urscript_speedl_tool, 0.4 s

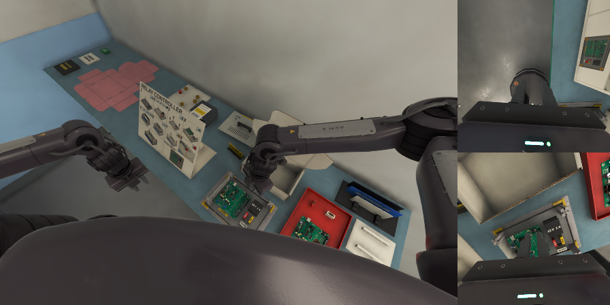R 98 624 229, -1 100 0, 51 0 -86, 12. L -333 596 227, 0 100 0, 73 0 69, 30. Base. Head 10 58. Camera 743, 0 85 53, 100 0 0

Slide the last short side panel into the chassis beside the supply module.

speedl(in_tool([0.217, 0.158, 0.001, 0.01, 0.01, 0.59]), a=5) # right
rq_move(226) # right
speedl(in_tool([0.000, -0.001, 0.000, 0.00, 0.00, 0.00]), a=5) # left
rq_move(186) # left
set_base([0.000, 0.000, 0.000])
set_head([0.00, 0.00])
